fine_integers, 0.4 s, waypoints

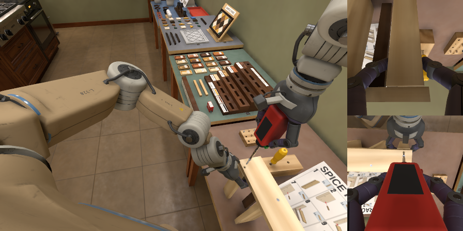R 409 -30 450, 0 2 -100, 75 66 1, 34, tips 0 -27 145, 0 24 146. L 409 -33 220, 39 -48 -78, 76 65 -2, 37, tips 0 28 145, 0 -26 146. Base. Camera 84 42 787, 57 35 -74, 52 -86 0
40852,-2990,45004,-12872,-28590,-288,3440,0,-2710,14471,0,2389,14567,40866,-3317,21982,10399,22872,-3914,3745,0,2766,14487,0,-2640,14619,0,0,0

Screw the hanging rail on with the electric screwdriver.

41025,-3228,43733,-12828,-28619,-256,2004,0,1210,12562,0,-2804,10772,40769,-3283,21712,10434,22906,-3895,2295,0,-1099,12557,0,2841,10938,0,7,10
